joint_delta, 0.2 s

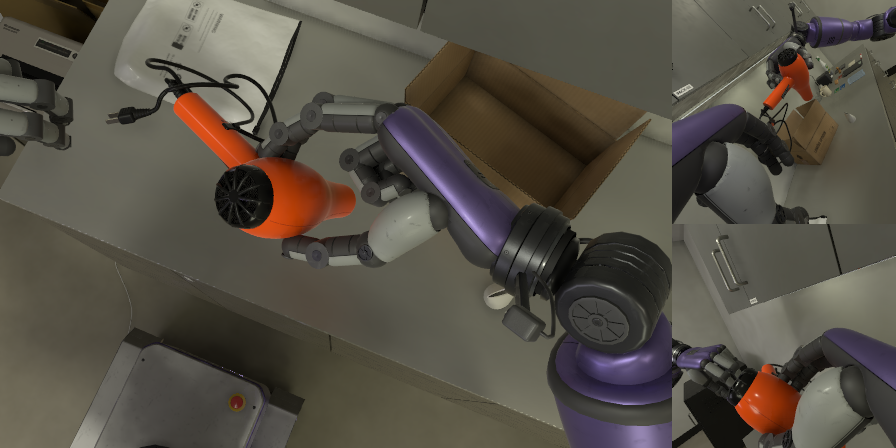R joints 70 61 -32 112 128 -63 34, 587 -227 489, -39 78 -50, 83 53 17, 79, tips 26 30 217, 41 137 219, 10 133 219, -17 75 98, -39 73 89. L joints 102 61 -62 134 93 -56 19, 558 142 400, 28 -29 -92, -43 82 -39, 70, tips 26 -33 217, 42 -130 219, 11 -130 219, -17 -71 116, -37 -68 104. Torso joints 401. Camera 419 -345 1129, 24 9 -97, 37 -93 0

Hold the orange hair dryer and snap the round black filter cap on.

R495500503500503505496485t503532494i500487499m500482495r500500500l501499501 L500500500500500500500499t500500500r500499499l500500500
